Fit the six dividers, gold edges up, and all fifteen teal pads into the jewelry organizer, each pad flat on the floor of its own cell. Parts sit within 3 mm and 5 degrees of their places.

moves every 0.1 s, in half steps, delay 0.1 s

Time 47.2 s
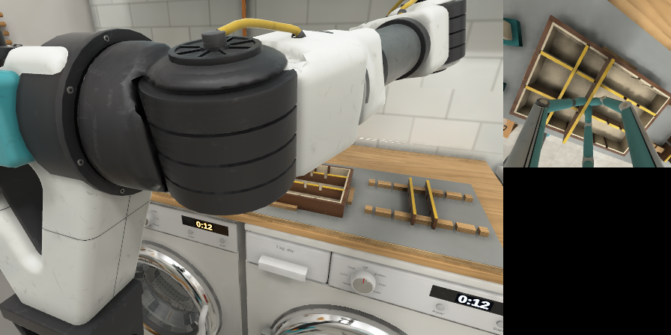C525 R519589441509599496592490461000t500493697i503505699m497505699e562502371

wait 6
R498498498502498498500
hold
hold
hold
hold
R498496500
hold
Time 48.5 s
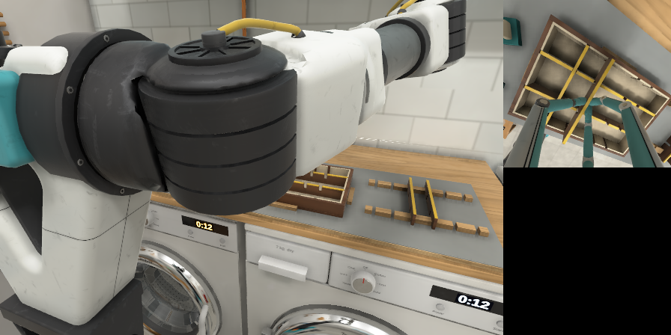C525 R519589441510599497592489462000t500493697i503505699m497505699e562502371

R496496503500502500500
hold
hold
hold
R498500498
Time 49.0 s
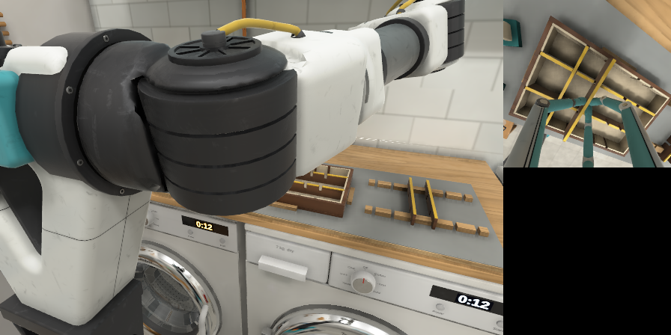C525 R519589441510599496591489461000t500493697i503505698m497505699e562502371

R498504498
R498508498
R498510498e498500502
R498510500
R498510500
R498512500
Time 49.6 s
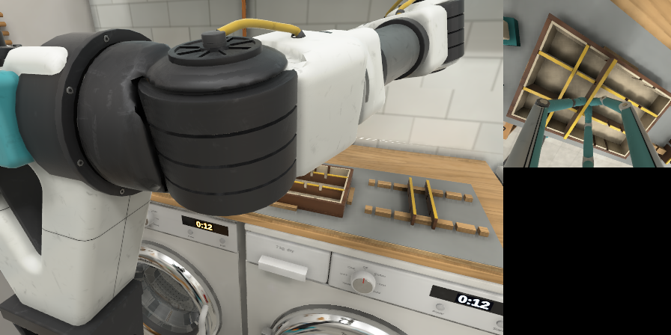C525 R519591441510599496591489461000t500493696i503505698m497505699e562502372

R498512500
R498512500
R496510501
R496512501
R498512500
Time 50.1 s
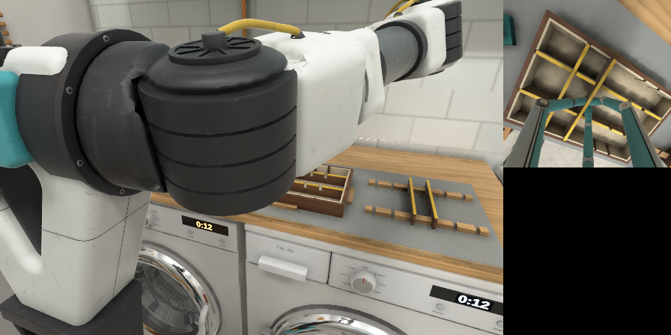C525 R519594441510599496591489461000t500493696i503505698m497505699e562503372

Rt500539479
R498504498
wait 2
Rt500539480i452469463
Rt500529487i463475475m537475475
Rt500509497i488490492m512490492
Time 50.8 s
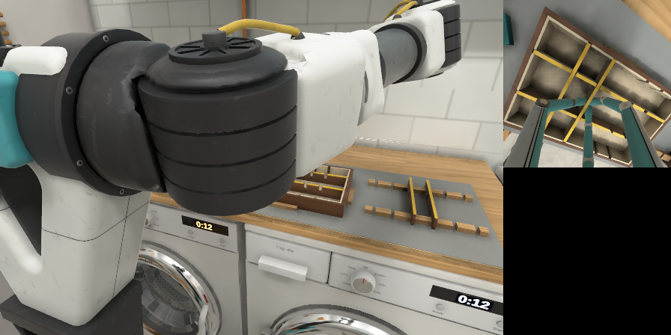C525 R519595441510599497591490461000t500493696i503505699m497505699e562504372

Rt500494502i507501500m493501500
R498502498t500493503i509502501m491502501
Rt500493503
R496494499i506501501m494501501
R496474499t500499500i502500500m498500500
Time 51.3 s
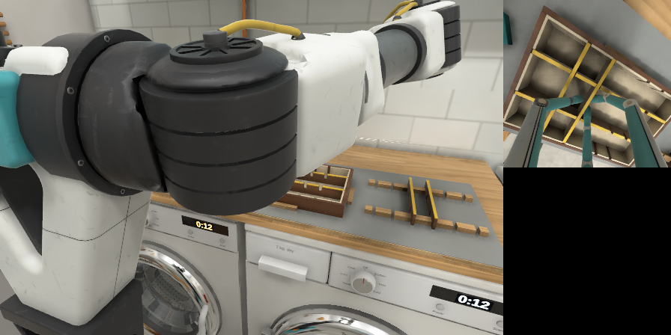C525 R519596441510599496591490461015t500485700i512507699m488507700e562504372

R502452498t500499499i502501500m498501500
R526432488t500495499i504503500m496503500
R557426477500500502500
R594442463i503502500
R619464455501500504500
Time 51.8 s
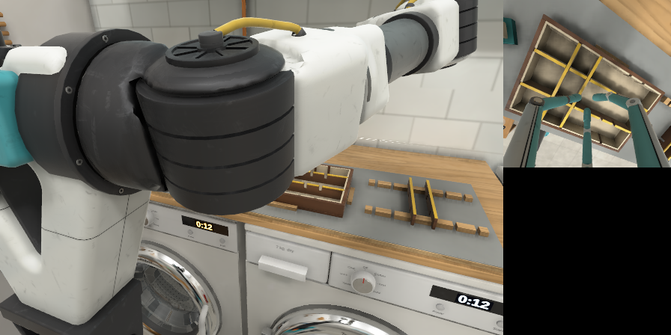C525 R525585439509599497592490461027t500480699i517510699m483510700e564500368

R634486449501500504500
R640494448501500506500
R640496448501500506500e556510402
R640496448
R640496448501500504500
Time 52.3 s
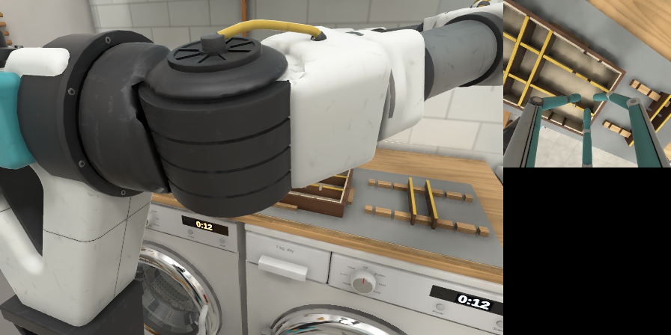C525 R553582429505600498592494461028t500479699i518510700m483510700e578501349

R640496448501500504500
R640496448503500506500
R640498448
R636502449503500504500e519514436
R628508452
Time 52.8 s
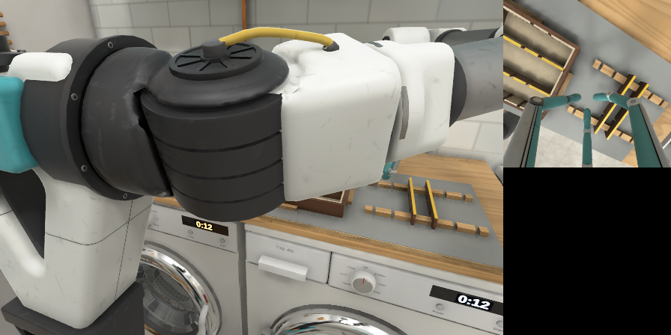C525 R583582418501600499592498461028t500479699i518510700m483510700e585504331

R595522463500500502500
R561534476
R526528488
R509514495
hold
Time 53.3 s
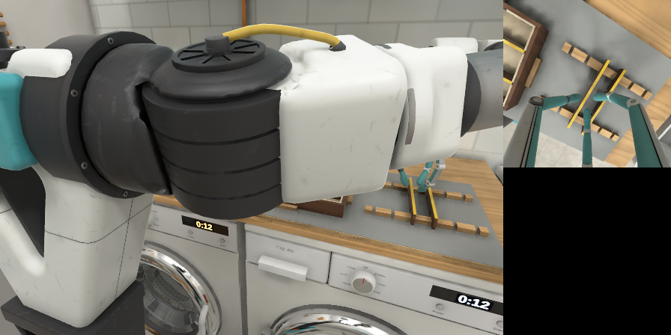C525 R599588412500600499592500461028t500479699i518510700m483510700e587507324

R496498499
hold
hold
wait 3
R496496501
hold
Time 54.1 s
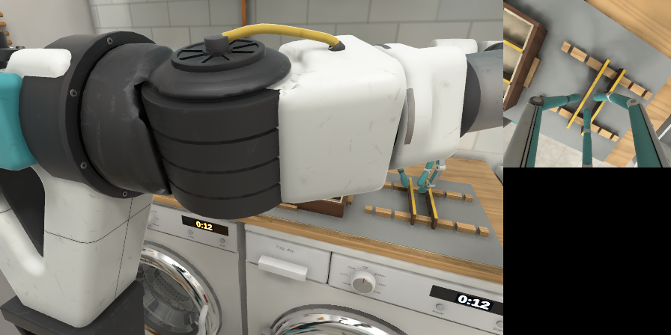C525 R599588412500600499592500461028t500479699i518510700m483510700e588507324

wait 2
R498508498502498500500
R497520496
R497534496
R498538498t500502500i498498500m503498500
R498532498t500504500i496497500m505497500
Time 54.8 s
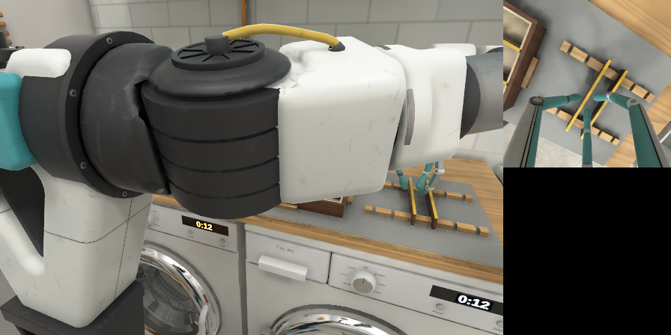C525 R599591412500600500592500462028t500479699i518510700m483510700e588508324

R498524498i496498500
Rt500504500i495498500m505497500
Rt500504500i496498500m505497500
Rt500504500i496497500m505497500
Rt500504501i496497500m505497500
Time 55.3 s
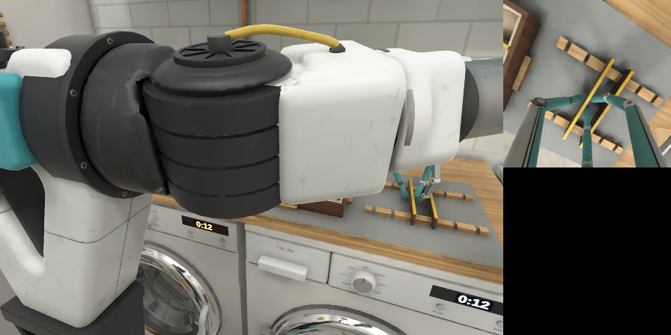C525 R599596412500600500592500462013t500485699i511507700m490506700e588510324

Rt500504501i496498500m505497500
Rt500499500i495498500m500499500
Rt500499499i495497500
Ri495496500
Rt500511497i490493495m513492495
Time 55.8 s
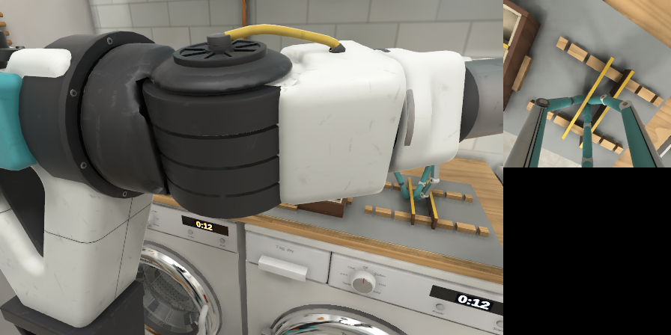C525 R599596412500600500592500462006t500487700i506504700m493504700e588510324

Rt500528489i471482482m533481482
R496486499t500542478i454473465m549472465
R496468499t500544476i450470461m552470460
R494440501500508500500t500542477i451470461
R486414502500522500500
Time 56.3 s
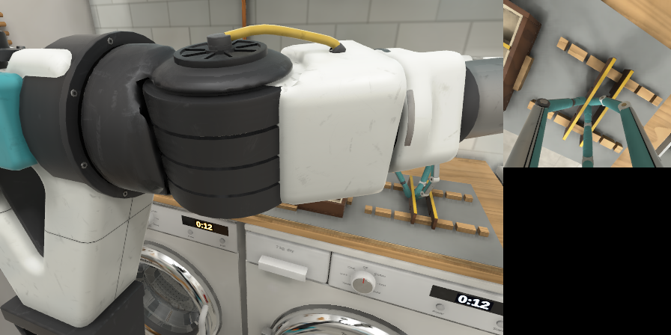C525 R599595412500600500592500462000t500492697i503504699m496504699e588510324

R467408509500546500500
R440426517500574498500
R421452524498596498500e490474528
R411474528498608498500e489478534
R415488527498612500500e489484534
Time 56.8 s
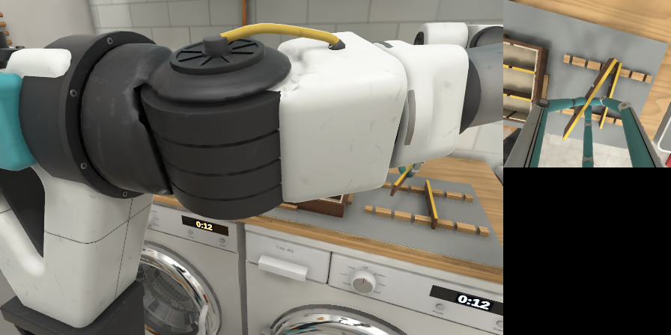C525 R592580415501600500572500431000t500493697i503504699m497504699e587504326

R419494525498612500500e489490534
R425496524498612500500e489492534
R426496521498612500500e489492532
R428498521498612500500e489494532
R428498521498612502500e488492530
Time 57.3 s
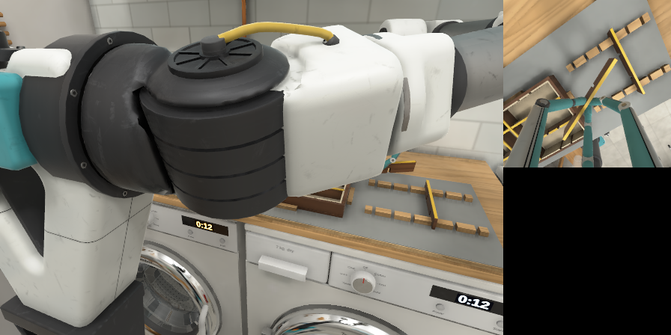C525 R575578421500600498500498400000t500493697i503504699m497504699e584501333

R431498523498612502500
R428498521498612502500
R428498521498614502500
R426498521498614502500
R424496522498614502500
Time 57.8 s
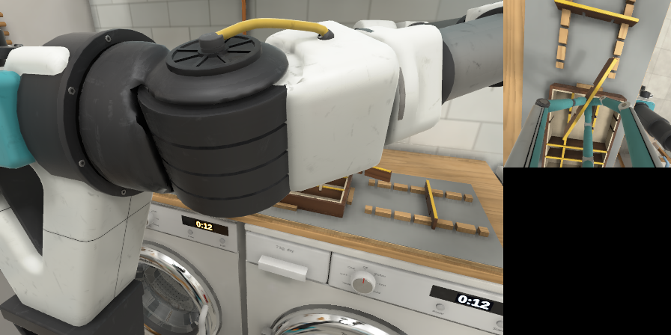C525 R561579425497600498428496431000t500493697i503504699m497504699e582499340

R420496522500612502500
R415500525500610502500e481484533
R409508528500610502500e476486542
R417520525500596502500
R438536518500572502500
